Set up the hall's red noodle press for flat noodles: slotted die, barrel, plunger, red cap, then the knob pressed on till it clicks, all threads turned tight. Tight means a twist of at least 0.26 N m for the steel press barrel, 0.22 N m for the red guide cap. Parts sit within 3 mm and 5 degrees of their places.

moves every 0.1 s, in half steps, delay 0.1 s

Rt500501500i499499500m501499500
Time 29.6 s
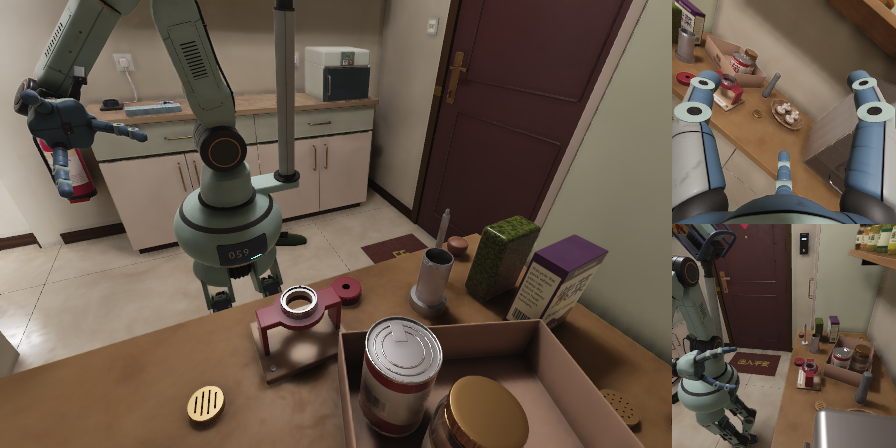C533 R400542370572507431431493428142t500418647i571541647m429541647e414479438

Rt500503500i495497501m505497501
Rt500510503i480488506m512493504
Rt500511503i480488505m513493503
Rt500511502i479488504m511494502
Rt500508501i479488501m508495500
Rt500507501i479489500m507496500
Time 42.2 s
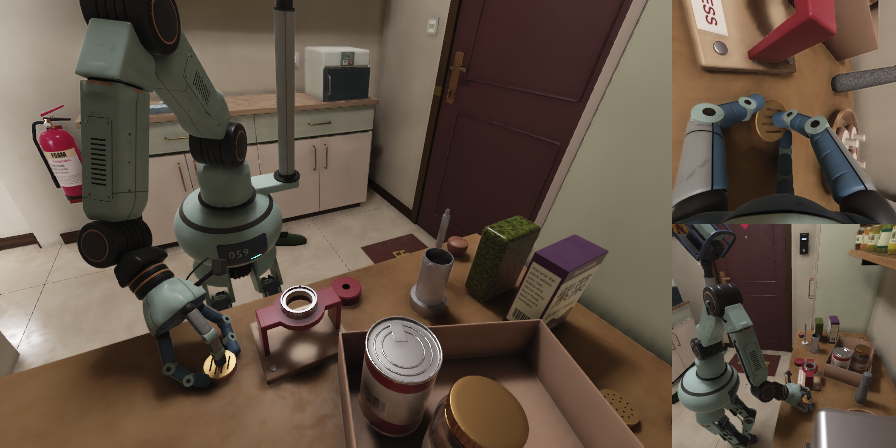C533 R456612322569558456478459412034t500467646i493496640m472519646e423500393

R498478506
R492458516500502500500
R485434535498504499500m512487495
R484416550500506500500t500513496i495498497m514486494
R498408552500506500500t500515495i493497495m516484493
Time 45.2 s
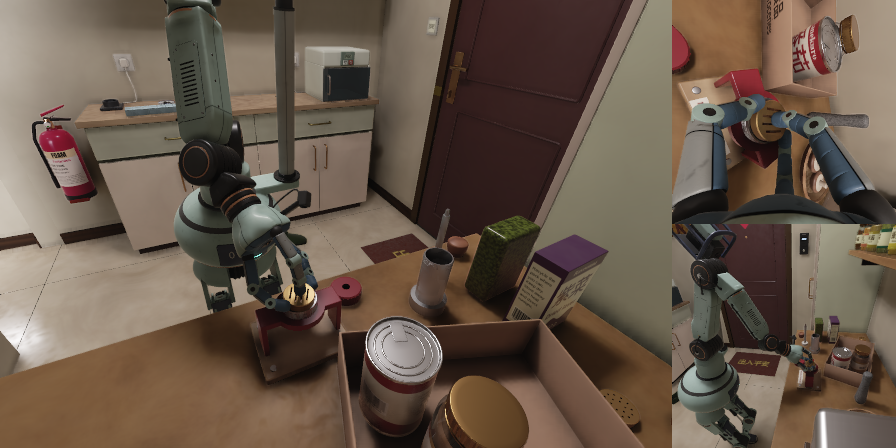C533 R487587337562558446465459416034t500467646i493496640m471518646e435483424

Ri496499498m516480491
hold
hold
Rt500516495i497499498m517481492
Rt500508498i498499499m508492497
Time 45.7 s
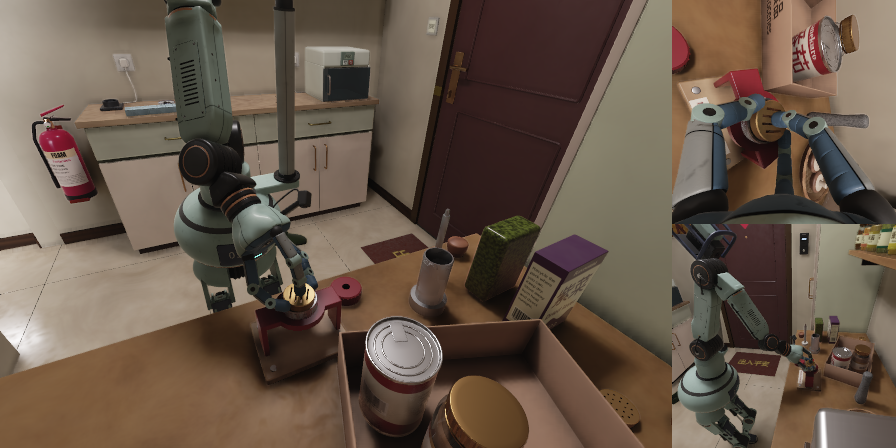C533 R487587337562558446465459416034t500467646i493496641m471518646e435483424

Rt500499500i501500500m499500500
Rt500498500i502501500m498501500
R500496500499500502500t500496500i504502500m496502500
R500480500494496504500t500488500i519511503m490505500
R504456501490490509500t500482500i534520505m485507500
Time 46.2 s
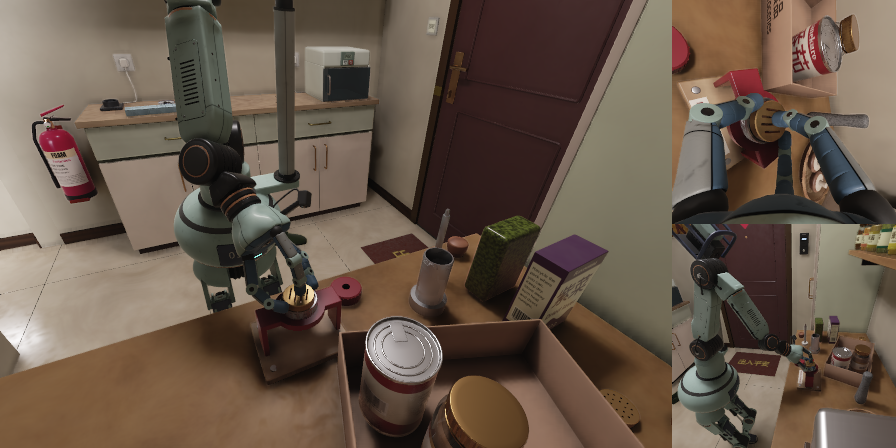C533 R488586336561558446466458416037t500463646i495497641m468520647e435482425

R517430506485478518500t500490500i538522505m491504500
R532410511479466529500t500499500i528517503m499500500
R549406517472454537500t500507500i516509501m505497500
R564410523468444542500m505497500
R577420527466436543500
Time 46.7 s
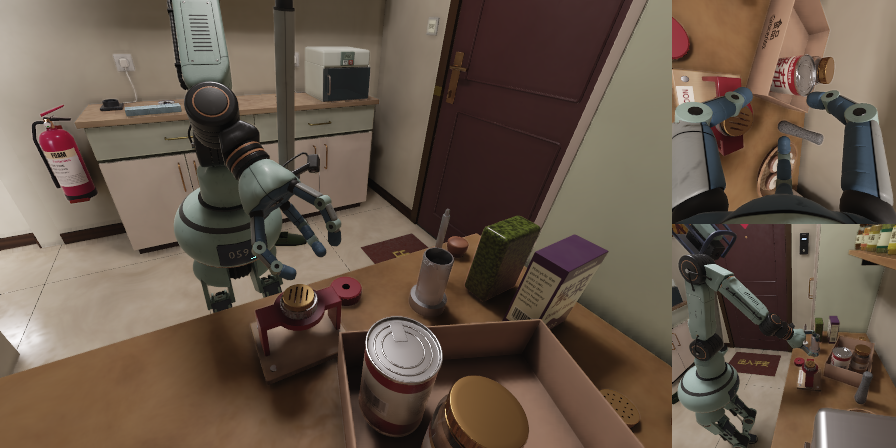C533 R494567339562562452498440420072t500453646i534520646m459524647e431479437

R585432530467432546500i502501500
R598454535470428553500
R604480537476426562500
R602514534483422566500
R597542532489420566500
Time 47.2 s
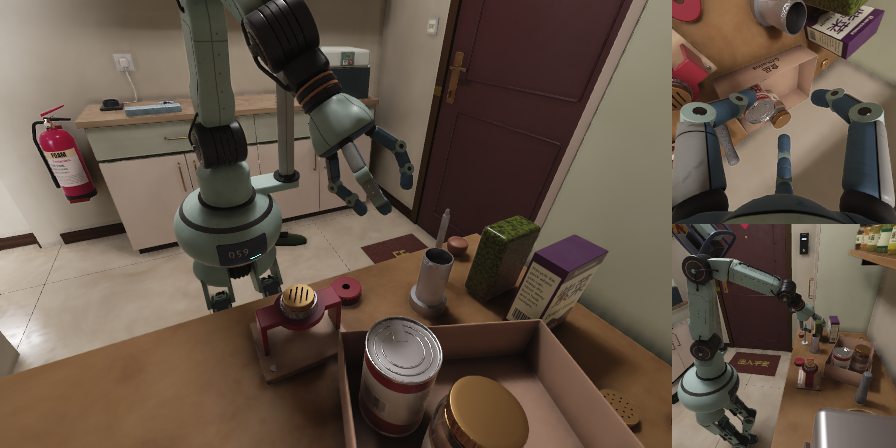C533 R522552350549583473577444468070t500457646i537521646m462522647e441481431

R594562529496418564500
R586574526502418560500
R574580524508430549500
R562580522510444538500
R540570514508460524500
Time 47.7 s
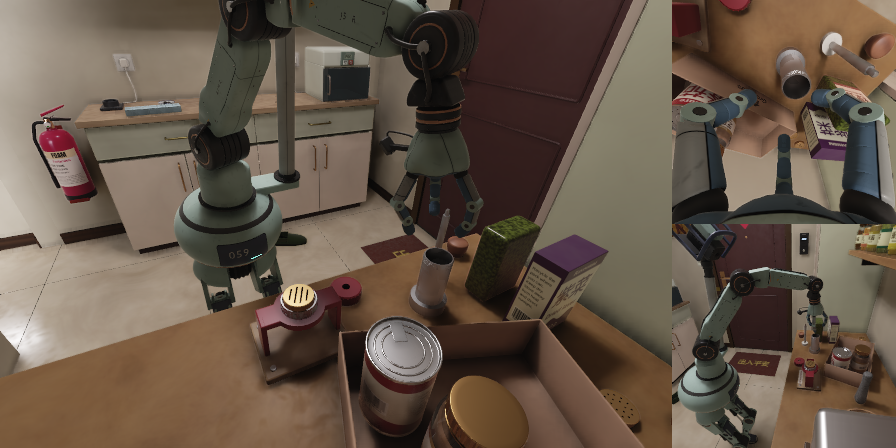C533 R542570357511599495595491530070t500457646i537521646m462522647e468498415

R517550506505476510500
R504526501
hold
hold
R500500500
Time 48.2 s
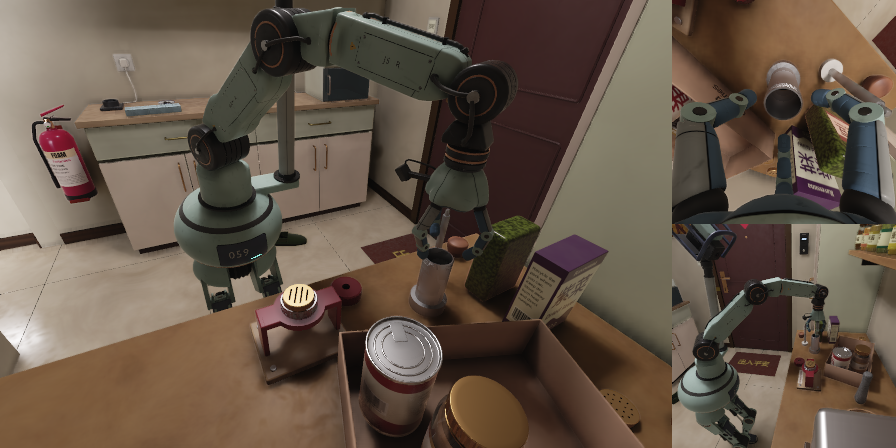C533 R548581359500600500587500549070t500457646i537521646m462522647e478508411

hold
hold
R498508499t500504500i497498500m504498500
R499518497i495497499m506496499
R501530498t500503500i497499500m503498500
R500538500t500506499i493496499m507496499
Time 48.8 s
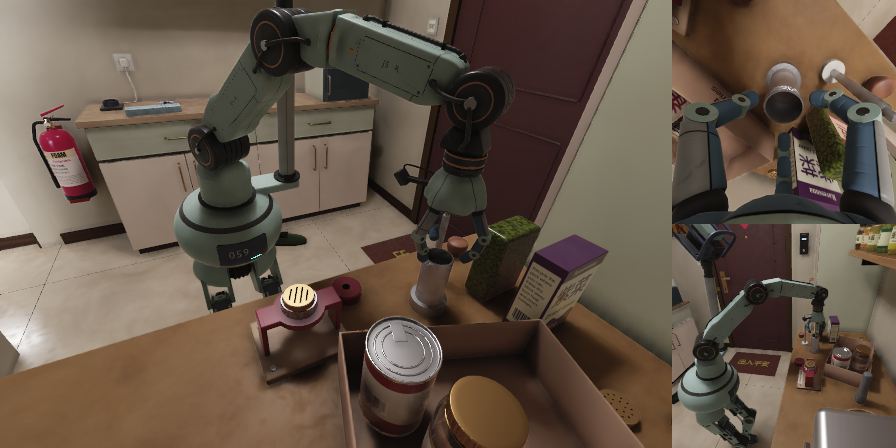C533 R548585359500600500587500549062t500460647i534519646m466519646e478509411

R500532500t500501500i500500501m499500500
R500522500t500499500
Ri503502501
R500502500
hold
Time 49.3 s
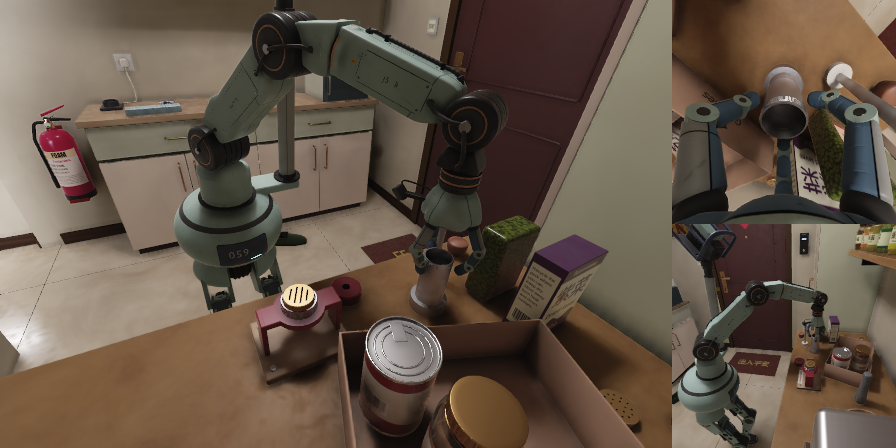C533 R547590359500600500587500549062t500461646i534520647m466519646e479510410

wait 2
Rt500504500i496497500m504498500
hold
Rt500504500i496497500
Rt500504500i495498500m504498500
Rt500504500i495498500m504498500
Rt500504500i495498500
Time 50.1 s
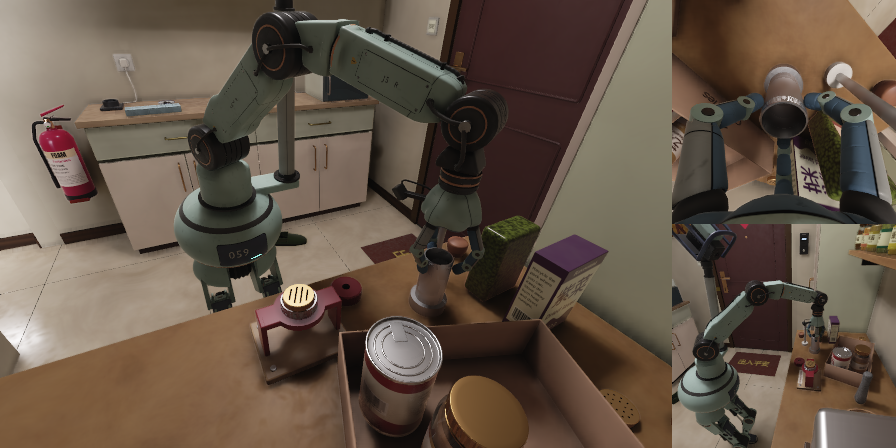C533 R547590359500600500587500549051t500466646i529517647m470517646e479510410

Rt500501500i499499499m501500500
Rt500512496i484491493m515492494
Rt500524490i470483484m529483485
Rt500531485i462478475m538478476
R498488499500496500500
R496468499500490500500
R479448493500482500500
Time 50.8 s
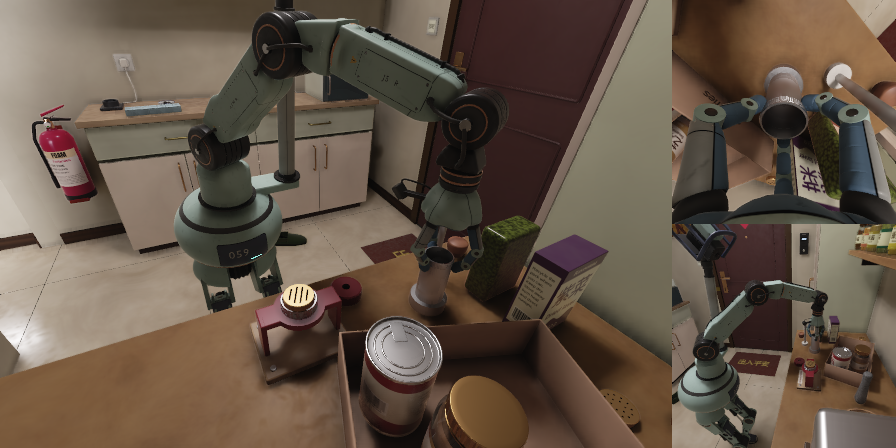C533 R547587359500600500585500552045t500470645i526515646m473515645e478509411

R451434483500470500500
R427428474500458500500
R413432469500448500500
R406438466500442500500
R406444466500440500500
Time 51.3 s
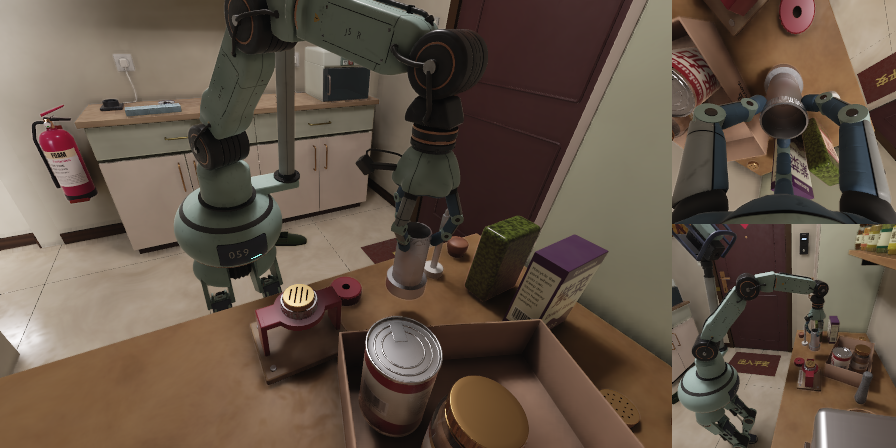C533 R530571353501600500562500579045t500470645i526515646m473515645e468500412

R404446466499438502500
R402448465499440502500
R400454464499440502500
R399458462500440500500
R404472466500444500500
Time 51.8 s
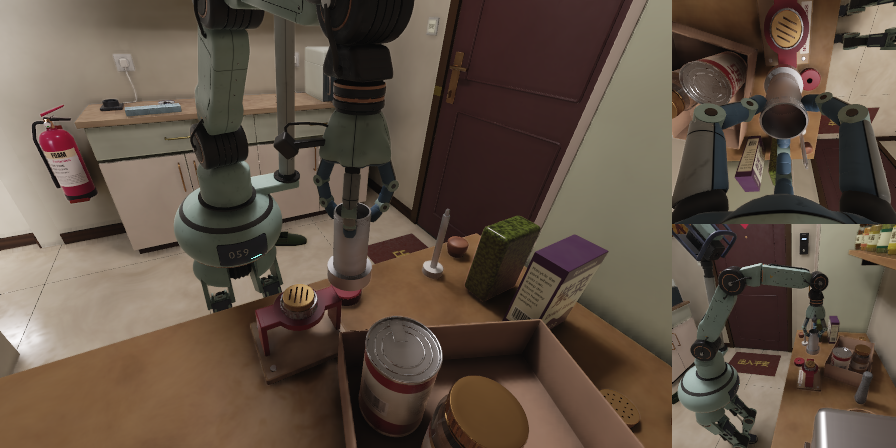C533 R500556342501600500503500600045t500470645i526515646m473515645e450490414

R417492471499454502500
R438512476499464502500
R469530487499476502500
R489530496499488502500
hold
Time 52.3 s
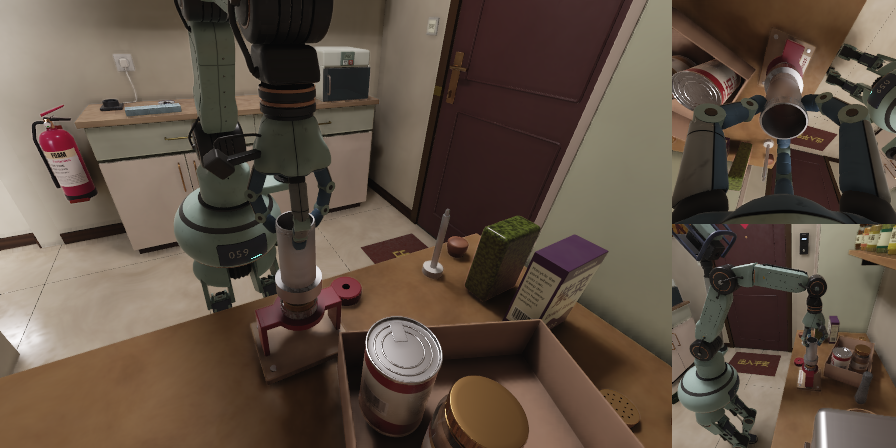C533 R486560337500600500474500596045t500470645i526515646m473515645e445489414

R499502502500498500500
hold
hold
Ri462480476m537480477
hold
hold
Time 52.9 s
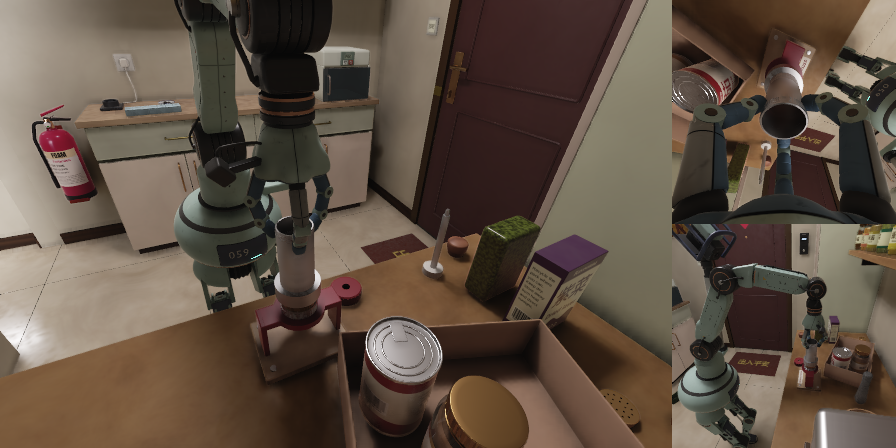C533 R486561337500600500473500596045t500470645i526515646m472515645e445489414

R500500500
R502504501
R502508501
R500508500
R500508500
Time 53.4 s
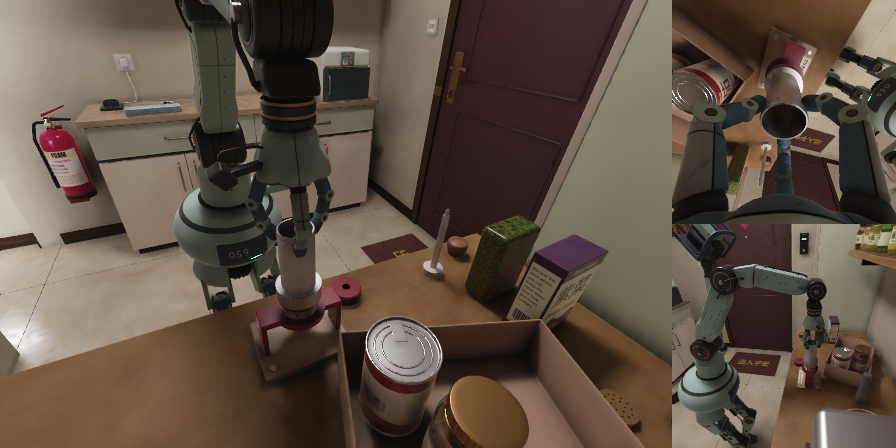C533 R486562337500600500473500596045t500470645i526515646m472516646e445489414

R499508502
R499508502
R500508500
R500510500
R500510500
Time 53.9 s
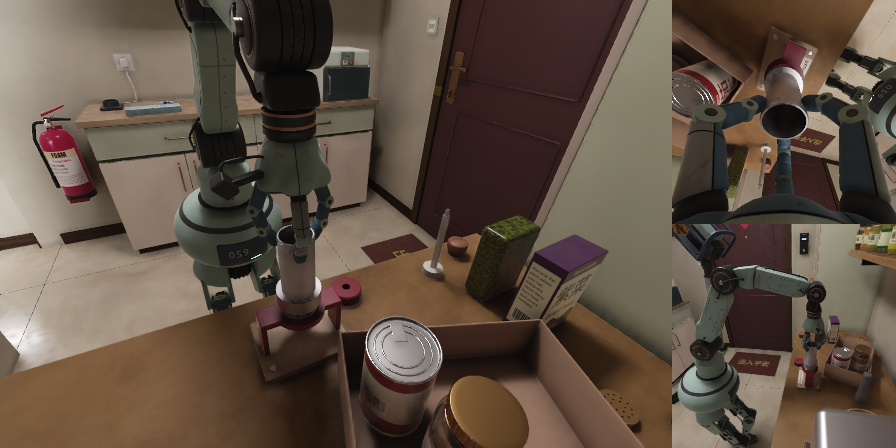C533 R486565337500600500473500596045t500470645i526515646m472516646e446489414

R500508500
R500508500
R500508500
R500510500
R500498500m538480476
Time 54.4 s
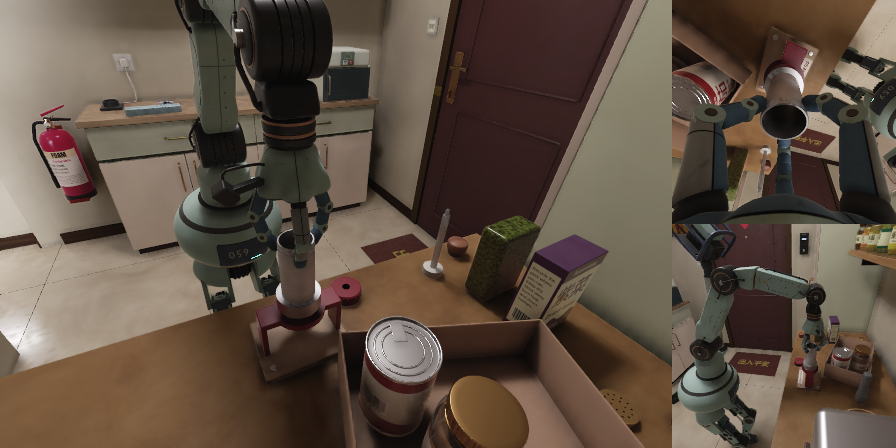C533 R486567337500600500473500596045t500470645i526516646m473516645e446489413

hold
hold
hold
hold
hold
R500500500500524500500
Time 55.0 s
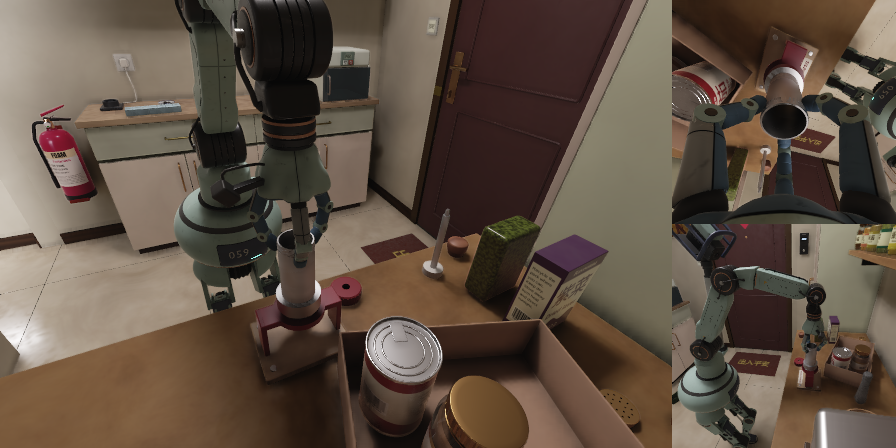C533 R486567337500600500473500596045t500470645i526516646m473516645e446489413

R500500500500550500500
R500500500500578500500
R500500500500598500500
R500500500500608500500
R500500500500610500500
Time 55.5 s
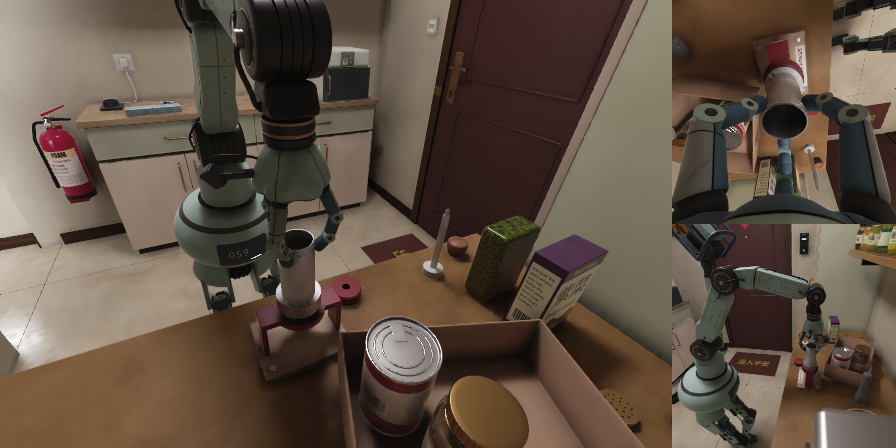C533 R486567337500600500547500588045t500470645i527515646m473516645e446489414

R500500500500610500500
R502500501500610500500
R502500501500610500500
R502500501500610500500
R502500501500610500500
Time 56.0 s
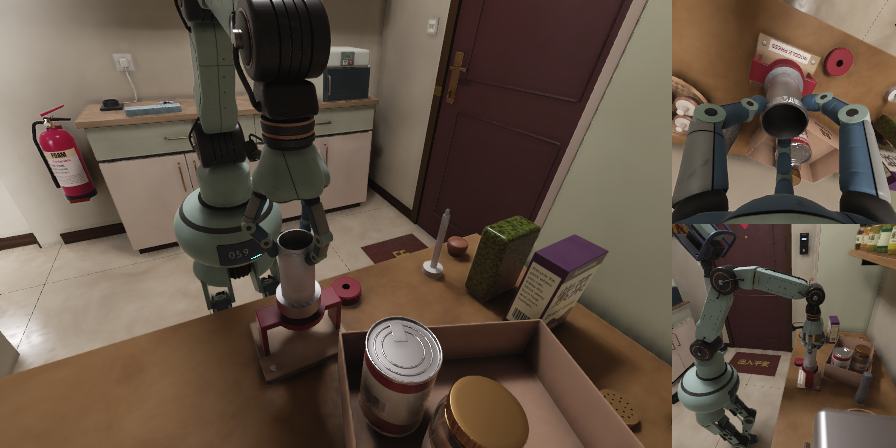C533 R486567338501600500599499514045t500470645i527515646m473516645e445489414

R502500501500612500500
R502500501500608500500i461481476
R502500501500610500500
R503500499500610500500
R503500499500610500500
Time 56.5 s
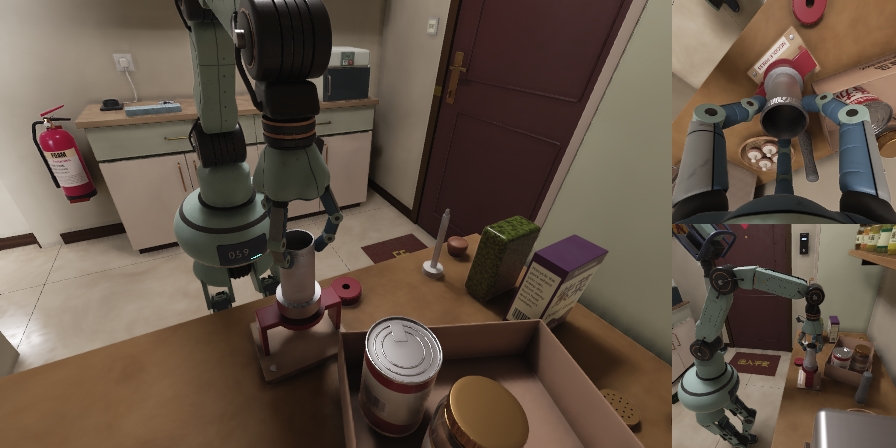C533 R486567338500600499553499415045t500470645i526516646m473516645e446489414

R503500499500610500500
R503500499500610500500
R503498499500610500500
R501498498501610498500
R501500498501608498500
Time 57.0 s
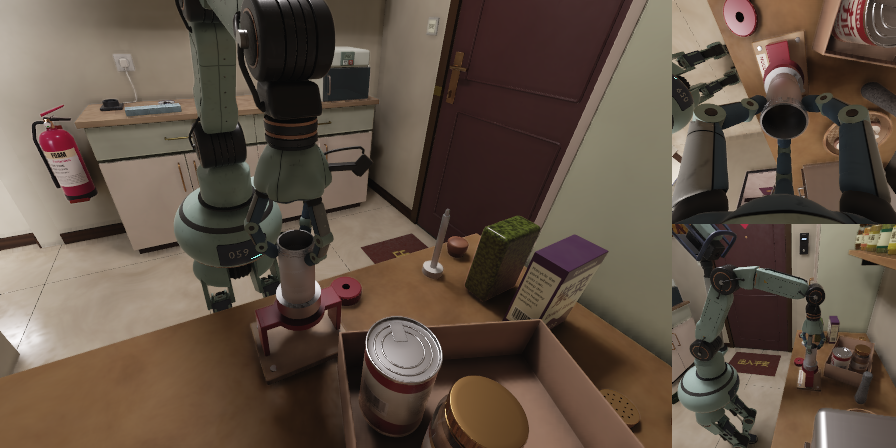C533 R486567338500600499463499407045t500470645i526516646m473516646e446489414

R501498498500610500500
R501498498500610500500
R501500498500610500500
R501498498500610500500
R501498498500612500500
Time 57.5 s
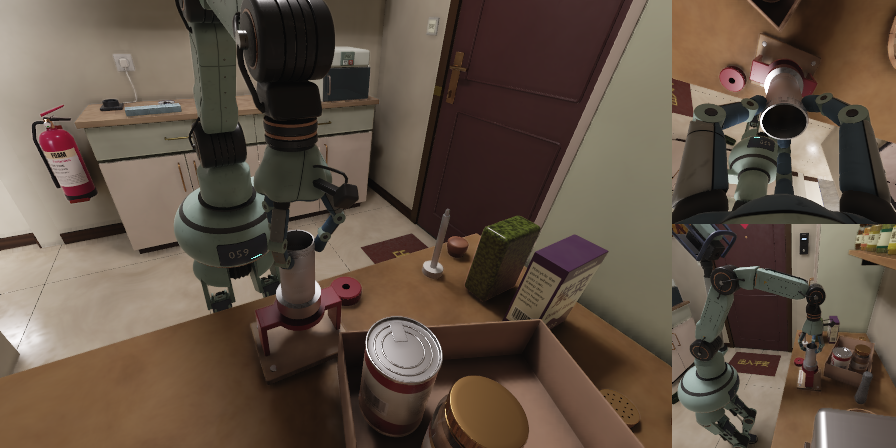C533 R486567337499600500401499486045t500470645i526516646m473516645e446489414

R500498500500610500500
R500498500500606500500
R500498500500588500500
R500498500500562500500
R500498500498534499500
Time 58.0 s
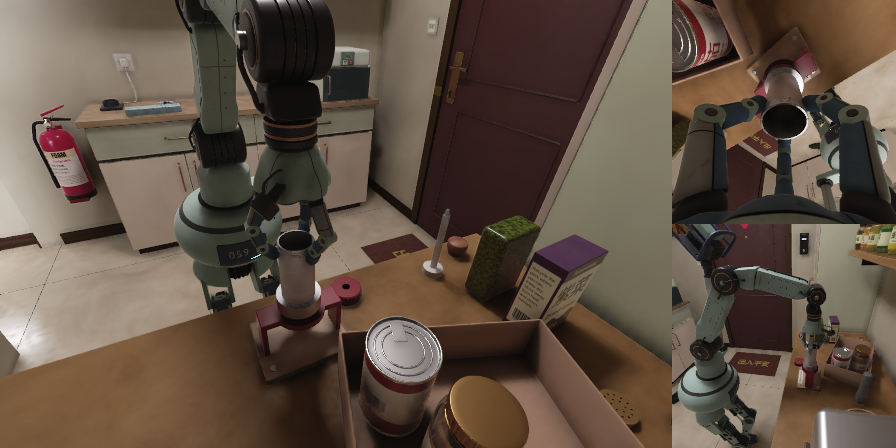C533 R486567337499600500433499574045t500470645i526516646m473516645e446490413

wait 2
R500500500t500522491i469485484m530484484
Rt500508498i489494497m511494497
Rt500499500i501500500m499500500
R500500500500496500500t500497500i502501500m498501500
R500502500500476500500t500496500i503502500m497502500
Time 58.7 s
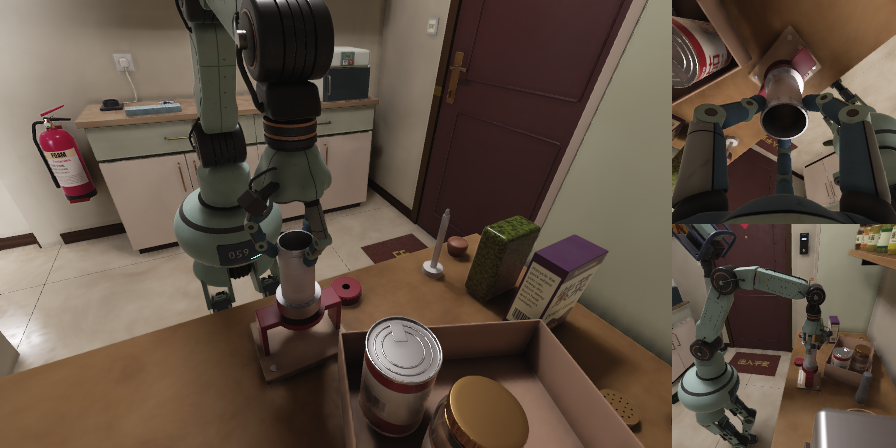C533 R486567337499600500436500577049t500468646i528517646m471517646e446489414

R500502500501452498500
R500500500501424498500
R500498500500402500500t500498500i503501500
R500500500500394500500m499500500
R500500500500390500500t500498501m498500501
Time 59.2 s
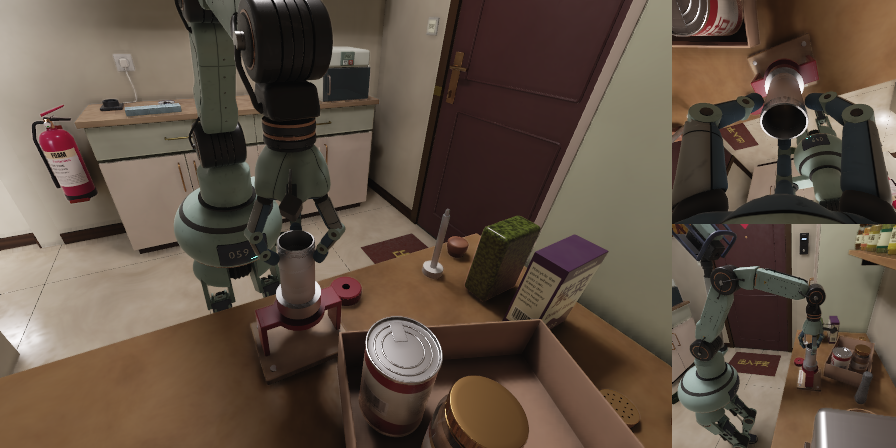C533 R486567337500600500402500522056t500464646i531519646m469519646e446489414

R500500500500390500500t500498501
R500500500500390500500i501500500
R500500500500390500500
R500500500500390500500
R500500500501390498500
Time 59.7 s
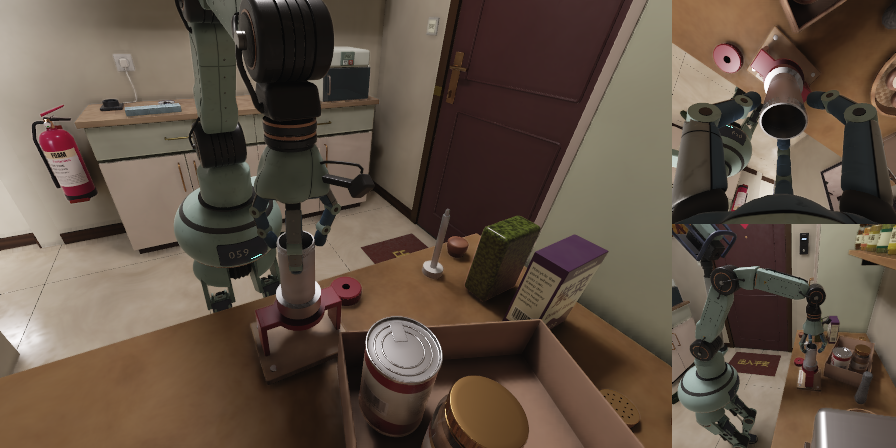C533 R486567337500600500432500427060t500462647i533519646m467519647e446489414

R500500500501390498500
R500500500500390500500
R500500500500388500500
R500500500500390500500
R500500500500392500500
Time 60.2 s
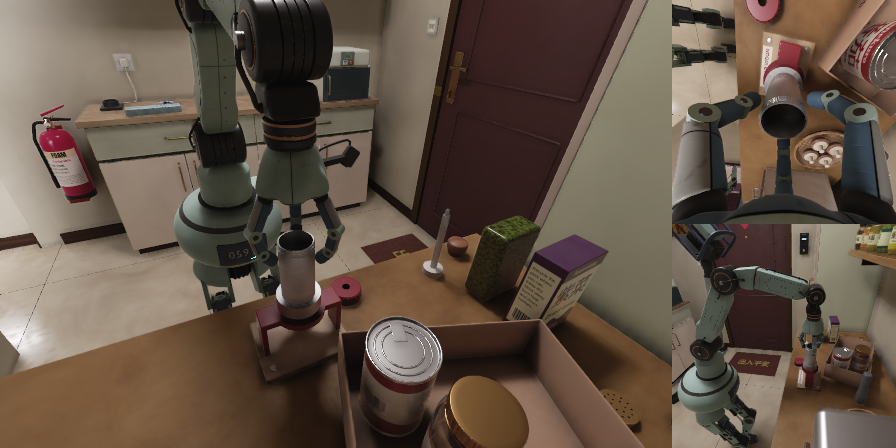C533 R486567337500600500530500405060t500462647i533519646m467519647e446489414

R500500500500390500500
R500500500500390500500
R500500500500390500500
R500500500500392500500
R500500500501390498500
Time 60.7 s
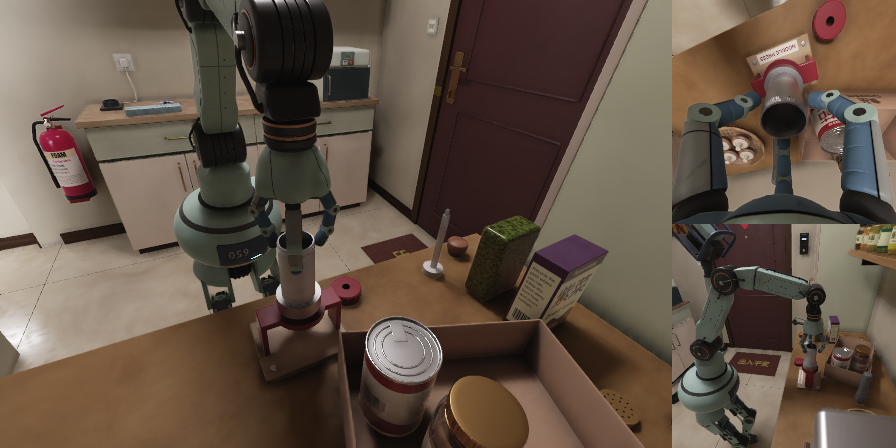C533 R486567337500600500598500478060t500462647i533519646m467519647e446489413

R500500500501390498500
R500500500498390499500
R500500500498388499500
R499500502500392500500
R500500500500392500500
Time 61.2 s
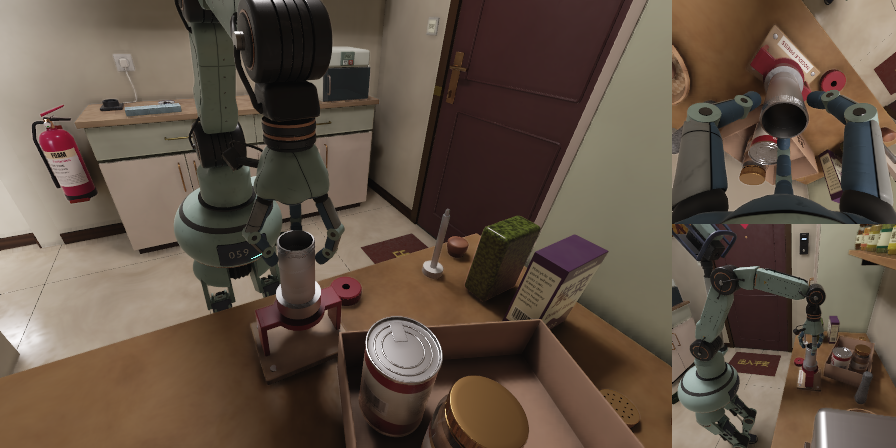C533 R486567338500600500568499574060t500462647i533519646m467519647e446489414

R500500500500390500500
R500500500500394500500
R500500500498412499500
R500500500499438497500
R500500500500466500500
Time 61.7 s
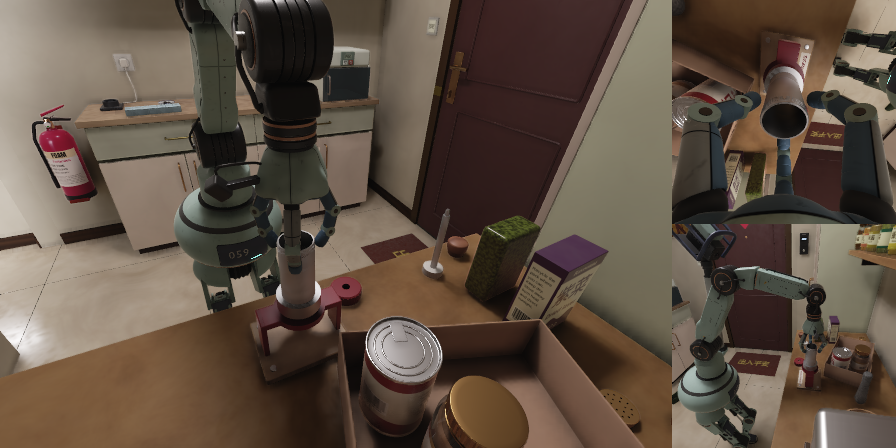C533 R486567338500600500482500598060t500462647i533519646m467519647e446489414

hold
hold
hold
Rt500505500i496498500m505498500
hold
Rt500505500i496498500m505497500
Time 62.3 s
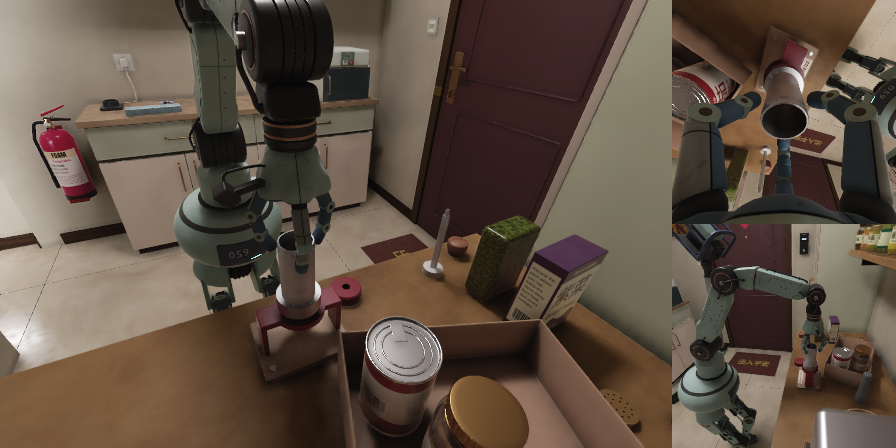C533 R486567337500600500473500596058t500463647i532519646m468518647e446489413

Rt500505500i496498500m505497500
Rt500505500i496498500m501499500
R500500500500504500500t500506498i493496498m508495497
R500500500500524500500t500518493i478487490m524486489
R500500500500548500500t500529486i465480479m536479478
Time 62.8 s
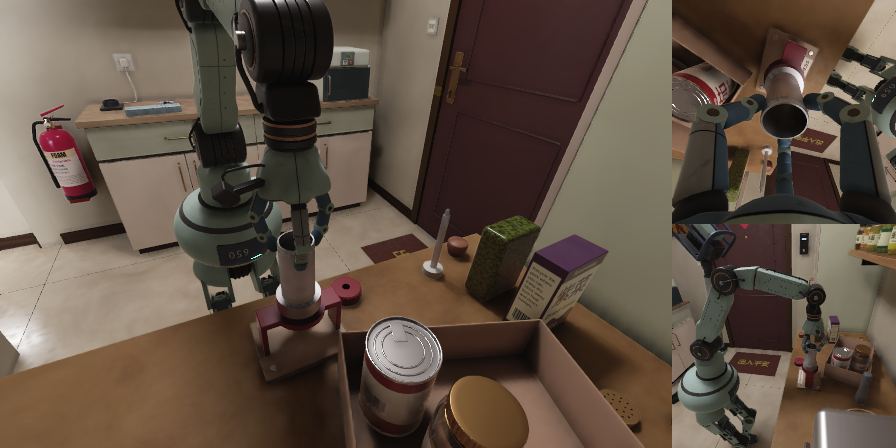C533 R486567337500600500481500598047t500469647i528516646m473516647e446489413

R499500502500576500500t500531484i462479475m538478474
R499498502500598500500m537478475
R499498502502606501500i462480476
R499498502502610501500
R499498502500610500500
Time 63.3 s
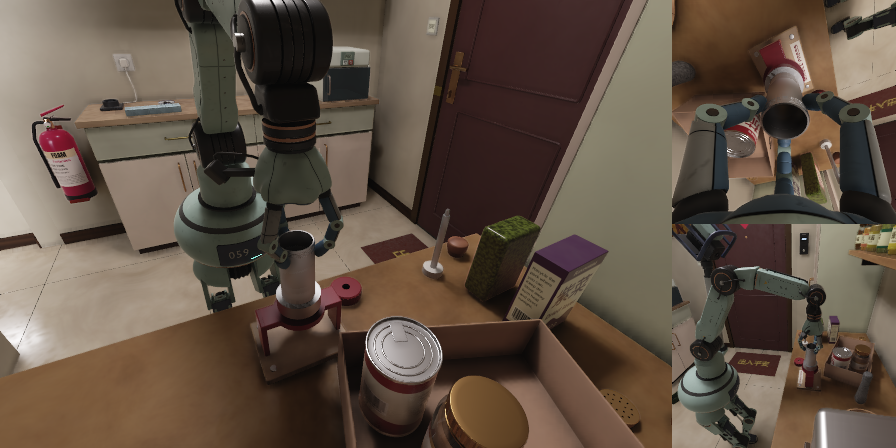C533 R486567337500600501564499577045t500470646i528515646m474516646e446490413

R499498502500610500500
R499498502500610500500
R501498503500610500500
R501498503502610501500
R501498503503610499500
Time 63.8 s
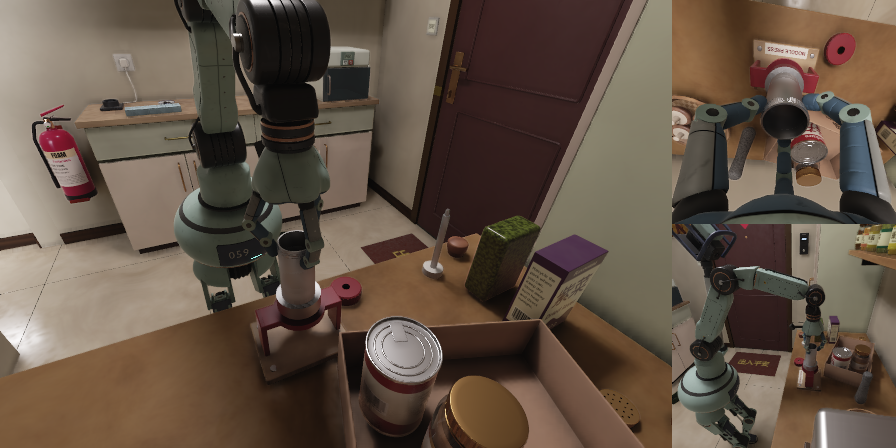C533 R486567337500600500598500482045t500470646i528515646m473516646e446489414

R501498503500610500500
R501498503500610500500
R502498501500610500500
R502498501502608501500
R502498501503608499500
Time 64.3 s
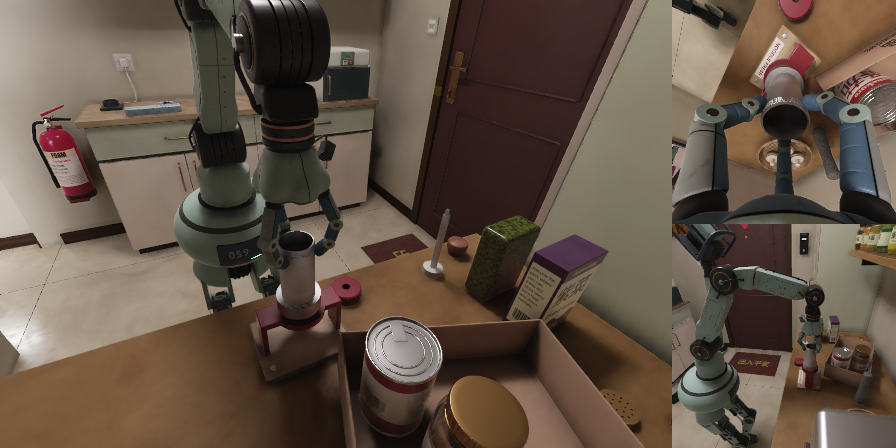C533 R486568338500600500544499410045t500470646i528515646m474516646e445489414

R502498501501610498500
R502498501500612500500
R502498501500610500500i462481476
R503498499500608500500
R501498498502610501500
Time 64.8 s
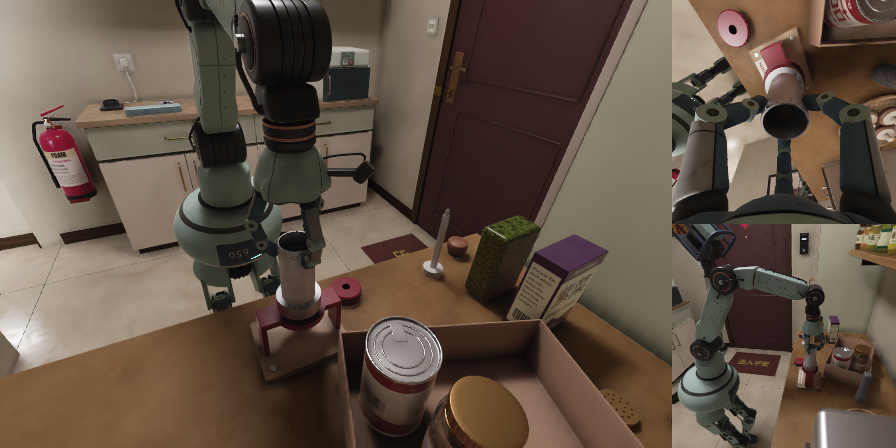C533 R486568338500600499444500417045t500471646i528516646m473516646e445489414

R501498498502610501500
R500498500500612500500
R500498500500612500500
R500496500500610500500
R498496499500610500500
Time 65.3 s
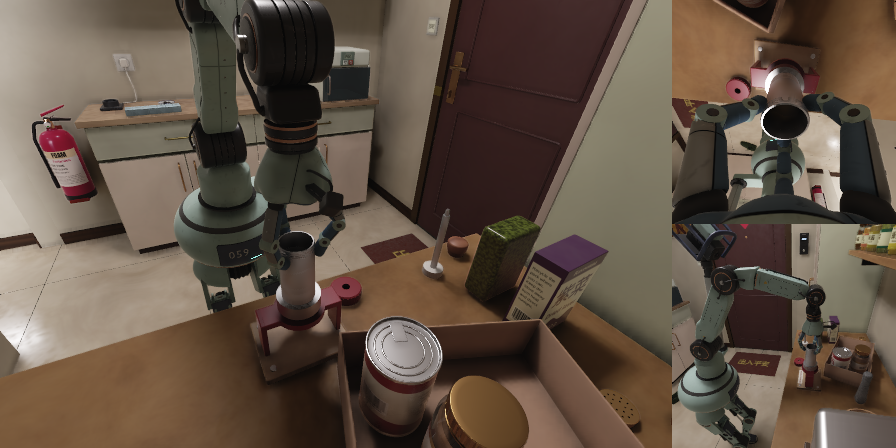C533 R486568338500600500402500518045t500471646i527516646m473516646e446489414

R498498499500604500500
R500498500500586500500
R499496502500562500500
R499496502500534500500
hold
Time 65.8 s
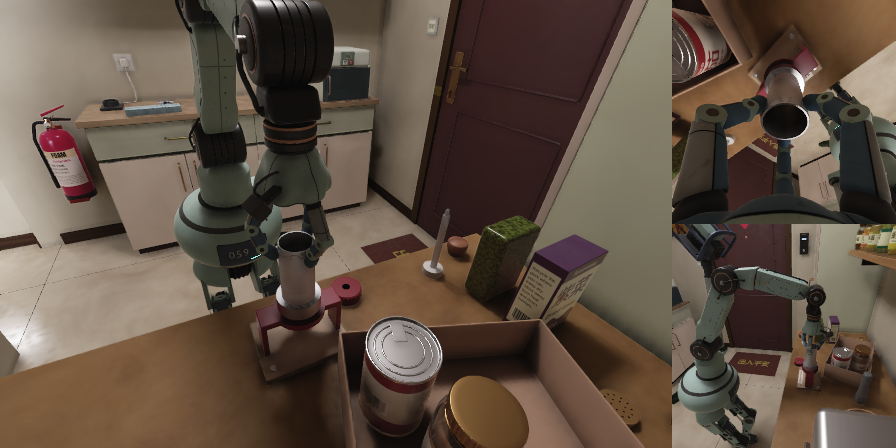C533 R486568337500600500435500576045t500471646i527516646m473515646e446490413

R499496502500502500500
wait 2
Rt500523490i469485484m530483484
R499496502500498500500t500508497i489494496m511494496
Rt500499500i501500500m499500500
R499498502500496500500t500497500i503501500m498502500
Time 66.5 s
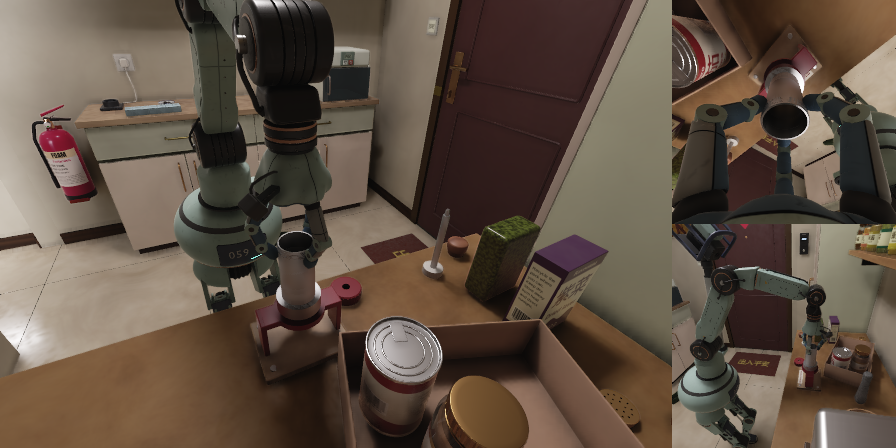C533 R486568337500600500436499577047t500469646i528516646m473516646e446490413

R500498500500478500500t500496500i504502500m496502500
R500498500500454500500t500495500i504503500m495503500
R500500500500426500500t500495500
R500502500501404498500i501501500m498502500
R499502502501396498500
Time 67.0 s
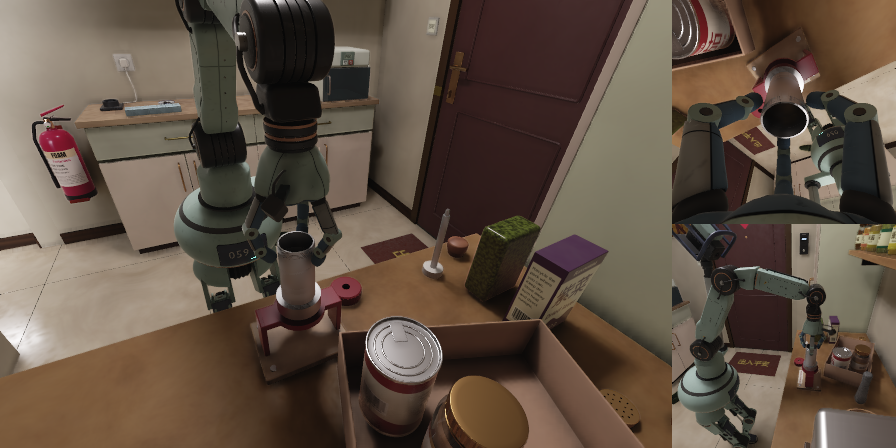C533 R486567338500600500414499551058t500463646i533519646m467518647e446490413

R497500501498394499500
R498498499498394499500
R500500500500394500500
R500500500500392500500
R499500502500392500500
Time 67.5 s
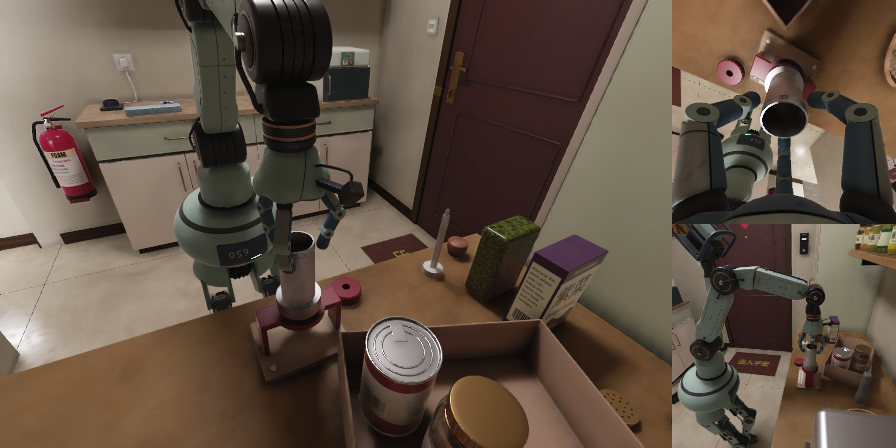C533 R486567338500600500416500445060t500462646i533519646m467519647e446489414

R499500502500392500500
R500500500500392500500
R500500500500392500500
R500500500500394500500
R500500500500392500500
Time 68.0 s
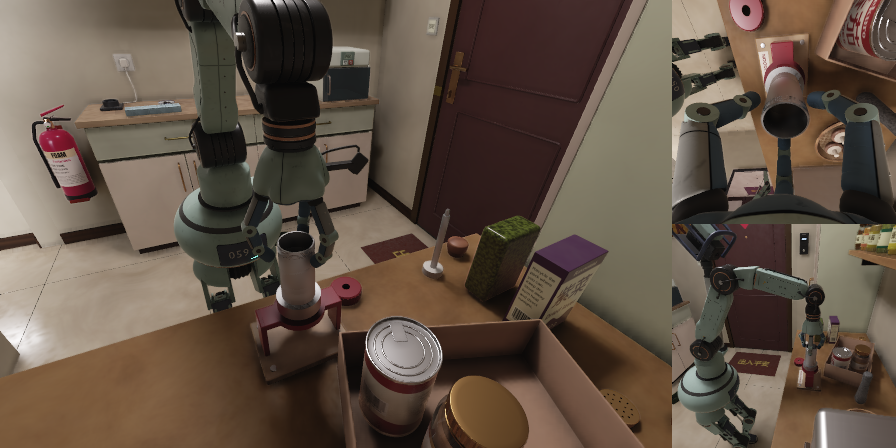C533 R486567338500600500504500400060t500462646i533519646m467519647e445489414

R500500500500398500500
R500500500500416500500
R500500500500438500500
R500500500500466500500
hold
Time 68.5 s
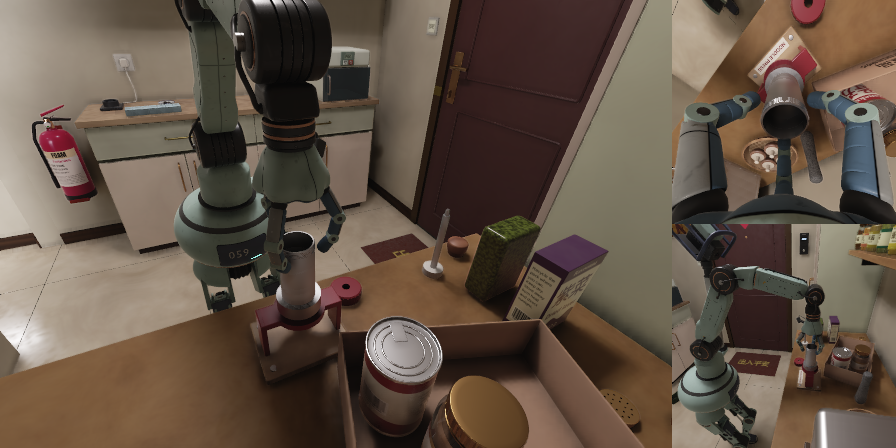C533 R486567338500600500572500431060t500462646i533519646m467519647e445489414

hold
Rt500504501i496498501m504497500
hold
Rt500504500i496498500m504497500
Rt500506500i495497500m504497500
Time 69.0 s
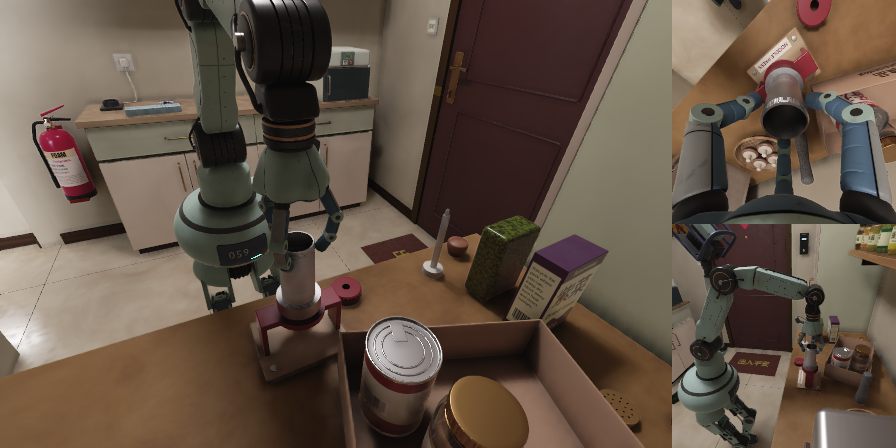C533 R486567338500600500573500432053t500465647i530517647m470517647e445489414

Rt500506500i495497500m500500499
R500500500500504500500t500505500i500499500m500501500
R500500500500524500500t500506498i492495497m509495497
R500500500500546500500t500518493i477487489m525485490
R500502500500574500500t500528486i463480478m537478478
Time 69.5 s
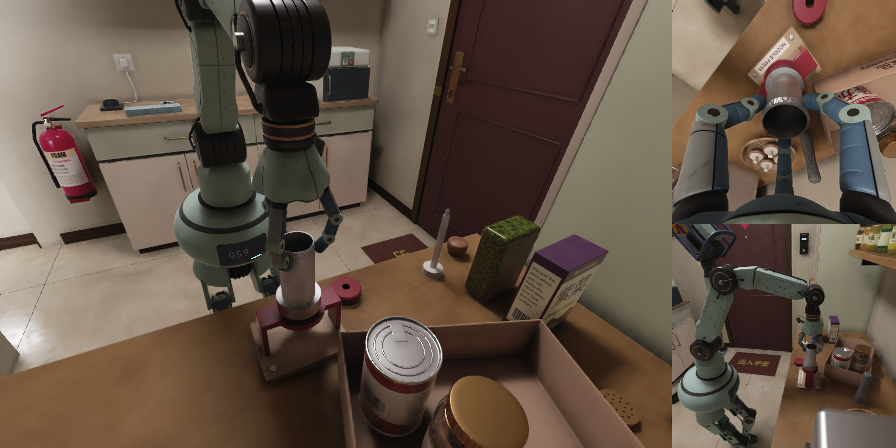C533 R486567338500600500564500423048t500469647i528516647m471517646e445489414

R500500500500596500500t500531484i461479474m539477475
R500500500500604500500m538477475
R501500498500606500500
R501498498500610500500t500529485i461480475m537476476
R499498497500608500500
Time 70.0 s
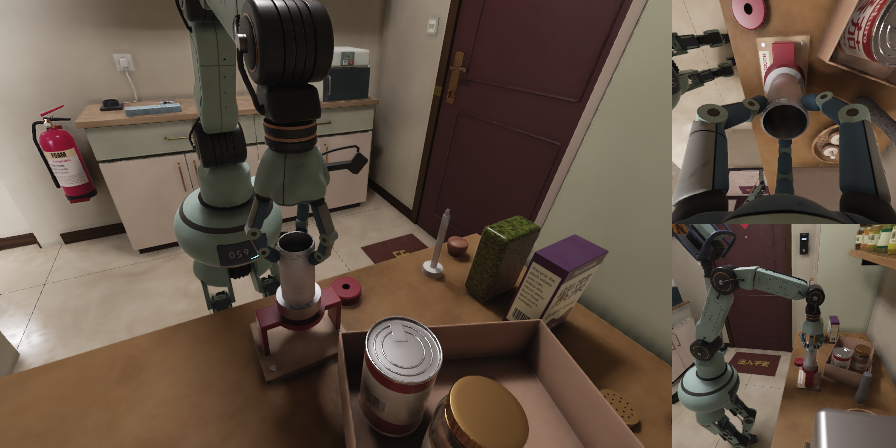C533 R486568338500600500478500403045t500471646i527515646m473517646e446489414

R499498497500608500500
R498498499500606500500
R498498499500610500500
R499498497500606500500i460483476m535475476
R500500500500480500500i458486475
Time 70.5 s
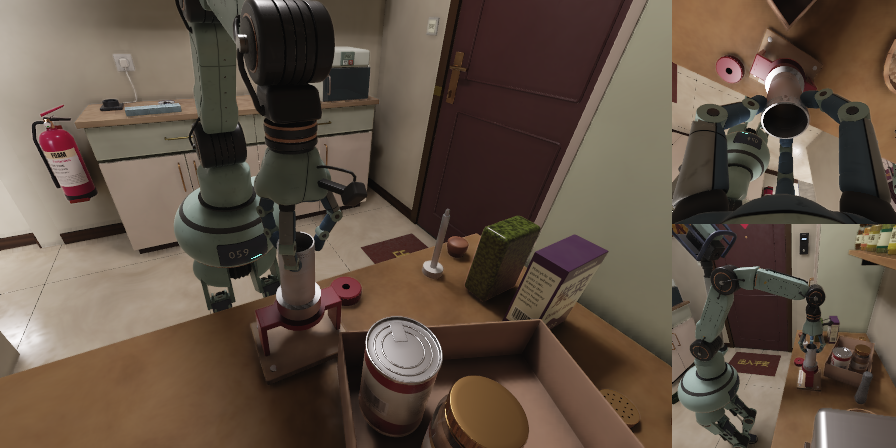C533 R486568338499600501403500476045t500471646i533507646m480521645e446489414

Rt500530485i452493475m526468478
hold
Ri458484475m535474476
hold
hold
